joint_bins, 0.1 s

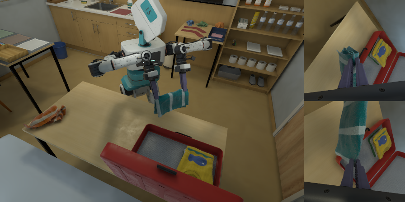R joints 111 35 -83 111 82 -91 -14, 506 -104 270, 53 5 -84, 85 -1 53, 7. L joints 116 35 -89 111 85 -86 -15, 508 103 270, 53 -6 -85, 85 -1 53, 8. Torso joints 264. Base. Camera 1194 -470 968, -65 32 -69, 41 91 3

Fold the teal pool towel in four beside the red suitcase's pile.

128 128 128 128 128 128 128 10 128 128 128 128 128 128 128 13 128 128 128 141
